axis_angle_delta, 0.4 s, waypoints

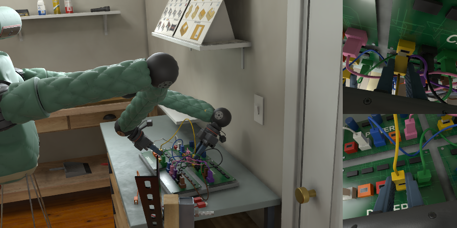R 692 69 81, 71 2 -70, 2 -100 0, 19. L 826 -49 79, -64 -1 -77, 2 -100 0, 19. Base. Camera 261 -1561 745, 28 92 -28, 95 -31 -5

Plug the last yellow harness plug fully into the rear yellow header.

right position: 0.0 0.0 0.0; rotation: 0.11 0.63 -0.77 0.6; gripper: 0.0
left position: 0.0 -0.4 -0.1; rotation: -0.11 0.76 -0.64 0.6; gripper: 0.0
base: 0.0 0.0 0.0
